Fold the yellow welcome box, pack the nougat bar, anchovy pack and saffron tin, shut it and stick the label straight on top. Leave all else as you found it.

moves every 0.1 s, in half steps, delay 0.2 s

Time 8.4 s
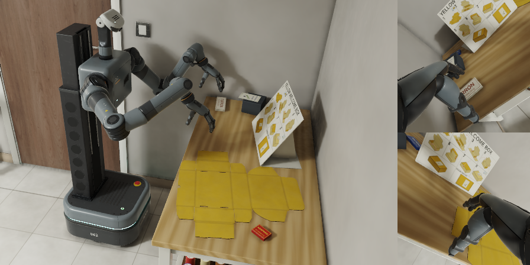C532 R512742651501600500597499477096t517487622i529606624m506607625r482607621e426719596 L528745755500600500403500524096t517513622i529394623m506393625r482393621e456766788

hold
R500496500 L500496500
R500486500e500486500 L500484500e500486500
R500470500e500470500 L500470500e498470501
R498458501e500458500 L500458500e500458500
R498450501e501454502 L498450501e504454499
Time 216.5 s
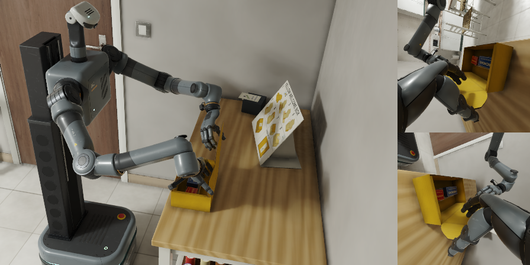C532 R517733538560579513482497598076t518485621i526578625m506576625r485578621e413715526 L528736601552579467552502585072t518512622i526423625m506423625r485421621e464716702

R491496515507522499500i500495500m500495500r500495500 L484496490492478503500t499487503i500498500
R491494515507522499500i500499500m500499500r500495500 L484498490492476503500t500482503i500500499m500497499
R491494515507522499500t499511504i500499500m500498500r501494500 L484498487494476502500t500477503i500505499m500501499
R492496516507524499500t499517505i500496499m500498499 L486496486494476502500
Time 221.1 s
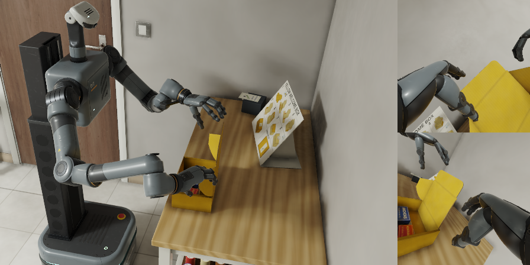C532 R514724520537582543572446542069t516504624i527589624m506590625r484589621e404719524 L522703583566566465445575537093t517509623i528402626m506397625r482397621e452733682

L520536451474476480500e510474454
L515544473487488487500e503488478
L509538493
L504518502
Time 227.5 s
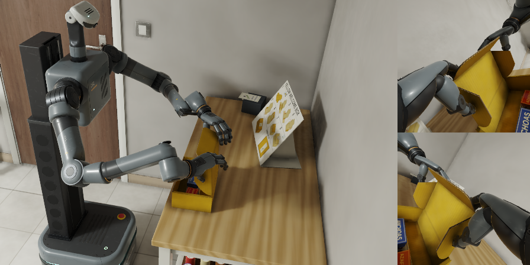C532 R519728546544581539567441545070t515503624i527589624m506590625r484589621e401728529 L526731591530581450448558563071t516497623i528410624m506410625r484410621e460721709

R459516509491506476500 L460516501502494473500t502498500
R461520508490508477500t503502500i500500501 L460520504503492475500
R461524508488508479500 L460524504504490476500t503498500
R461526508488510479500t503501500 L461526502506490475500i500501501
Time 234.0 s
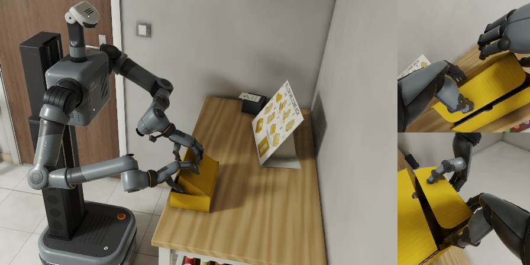C532 R501742549579560511548428550069t517504624i527589625m506590625r484589621e365744543 L501745579526596496405527517058t516488624i527415625m506414624r484417621e465713676

Li500504500m500503500
Lt500494500r500501500
Li500504500
Li500503500
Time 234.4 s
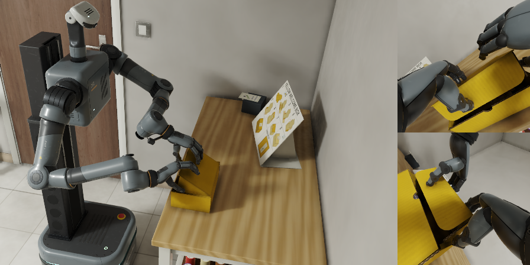C532 R501742549579560511548428550069t517504624i527589625m506590625r484589621e365744543 L501745579528596495406529517055t517487624i527416625m506415624r484418621e465713676

Lt500497500i500502500
Lt500499500i500501500m500501500
R500492480
R496482452 Lt500499500
R483474430 Lt500499500i500501500
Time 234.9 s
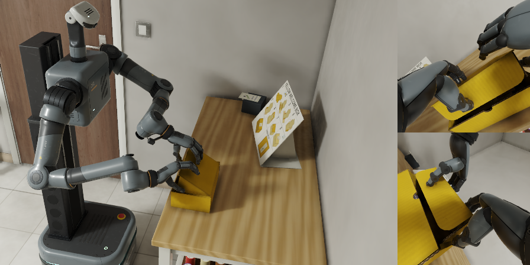C532 R501742548579560511548428550069t517504624i527589625m506590625r484589621e365744542 L501745579528596495406529516055t517488624i527416625m506415624r484418621e465713676

R467468419 L500504500t500499500m500500501
R456466415 L498514501499500488500
R453466415 L498526501496502475500t500499500
R460472427 L497530502495502474500m500500499
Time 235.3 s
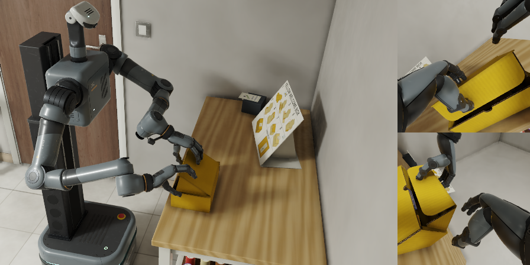C532 R495736533579560511548428551069t517504624i527589625m506590625r484590621e363741539 L501745578529595495406530516057t516489624i527416625m506415625r484418621e465714676

R471480444 L497530502496502475500i500499500m500501499
R484488467 L497522502496500482500
R496496488 Li500500499
Li500501500
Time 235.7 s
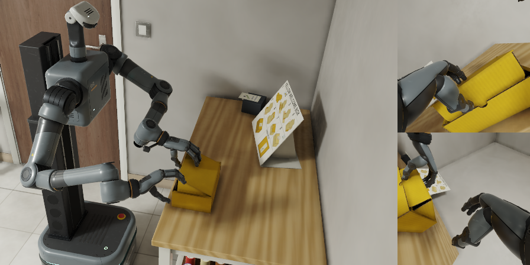C532 R487730519579560511547428551069t517504624i527589625m506590625r484590621e362739537 L500750579546588491413547517056t516488624i527416625m506415624r484419621e463717678

R504502499
hold
hold
hold
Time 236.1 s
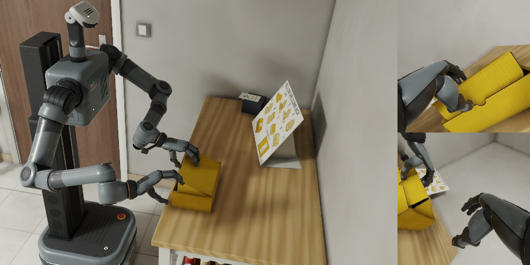C532 R487729518579560511547428551069t517504624i527589625m506590625r484590621e362739537 L500750579547588491414548516055t516487624i527416625m506415624r484418621e463717678

R504504499
hold
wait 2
L506506501504500518500e504492499
L503504500507500535500
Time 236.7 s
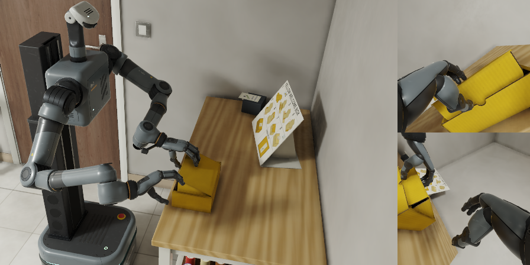C532 R487730518579560511547428551069t517504624i527589625m506590625r484590621e362739537 L500750579546588491413547517054t516486624i527416625m506415624r484418621e463717678

L500504500510500545500i500499500m500499500r500499500
L496506501510502551500t500501500i500498500m500498500r500498500
L491512502508502542500t500502500i500497500m500498500r500497500
L488520501505500526500t500503500i500497500m500498500r500496500e499498493
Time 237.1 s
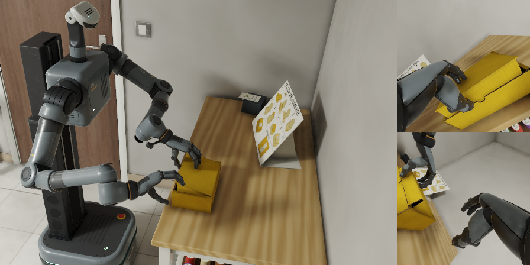C532 R488730518579560511547428551069t517504624i527589625m506590625r484590621e362739537 L499751579514599497403514519058t516488624i527415625m506412624r484417621e464715676

L491524502503500513500t500504500i500496500m500498500r500496500
L494522502
L496514501
Lm500501501
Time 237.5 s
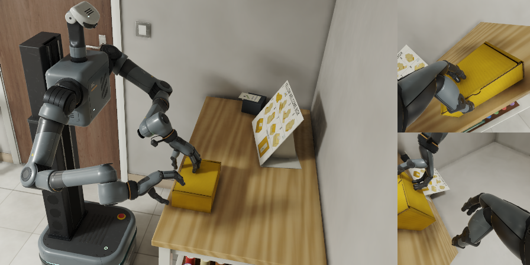C532 R488730518579560511547428551069t517504624i527589625m506590625r484590621e362739537 L497755579506600499402506519066t516492624i527411625m506408624r484414621e463716676

Lm500503501
hold
Li500501500m500504501
Li500502500
R498500501500502503500 L500502500m500505501
R491504512500506516500 L500480500i500501500
